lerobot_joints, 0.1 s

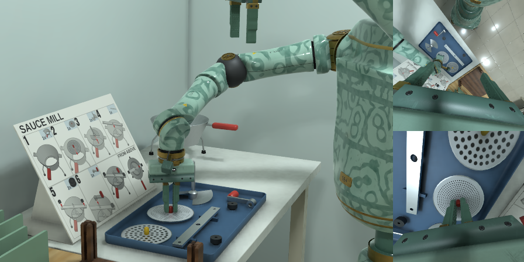R joints 85 22 -106 68 -114 80 -61, 549 -154 27, 1 0 -100, 100 -8 1, 11. L joints 139 1 -100 68 -88 123 -155, 411 -35 471, 0 0 -100, 0 100 0, 110. Torso joints 383. Base. Camera 841 1307 612, -23 -94 -25, -97 23 1
{"right_j1.pos": 85.1, "right_j2.pos": 21.8, "right_j3.pos": -106.4, "right_j4.pos": 67.9, "right_j5.pos": -114.3, "right_j6.pos": 80.2, "right_j7.pos": -60.6, "right_grip.pos": 10, "left_j1.pos": 138.8, "left_j2.pos": 0.6, "left_j3.pos": -99.9, "left_j4.pos": 67.9, "left_j5.pos": -88.5, "left_j6.pos": 122.5, "left_j7.pos": -155.5, "left_grip.pos": 100, "t1.pos": 383.3, "forward.pos": 0.0, "left.pos": 0.0, "turn_left.pos": 0.0}

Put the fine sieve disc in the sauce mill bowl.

{"right_j1.pos": 88.6, "right_j2.pos": 23.6, "right_j3.pos": -106.3, "right_j4.pos": 71.4, "right_j5.pos": -113.7, "right_j6.pos": 82.9, "right_j7.pos": -60.6, "right_grip.pos": 0, "left_j1.pos": 138.8, "left_j2.pos": 0.6, "left_j3.pos": -99.8, "left_j4.pos": 67.9, "left_j5.pos": -88.4, "left_j6.pos": 122.5, "left_j7.pos": -155.4, "left_grip.pos": 100, "t1.pos": 383.4, "forward.pos": -0.1, "left.pos": -0.2, "turn_left.pos": 0.0}
